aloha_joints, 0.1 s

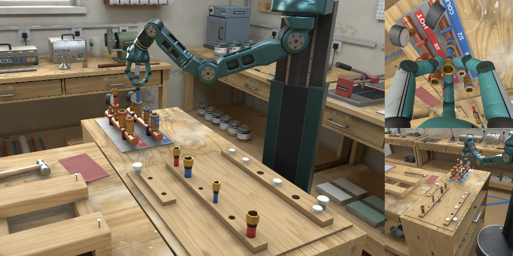R joints 64 61 73 -15 -93 -163, 322 -555 190, 1 -5 -100, -6 100 -5, 17, tips 0 -17 151, 14 8 151, -15 9 151. Torso joints 625. Base. Camera 1510 380 594, -81 -46 -37, -50 87 3
[1.108, 1.060, 1.267, -0.264, -1.621, -2.851, 0.12, 0.000, -0.017, 0.151, 0.014, 0.008, 0.151, -0.015, 0.009, 0.151, 0.625, 0.000, 0.000, 0.000]

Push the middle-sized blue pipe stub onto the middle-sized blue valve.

[1.109, 1.042, 1.272, -0.264, -1.607, -2.847, 0.20, 0.000, 0.014, 0.130, -0.024, -0.013, 0.116, 0.022, -0.015, 0.117, 0.625, 0.000, 0.000, 0.000]
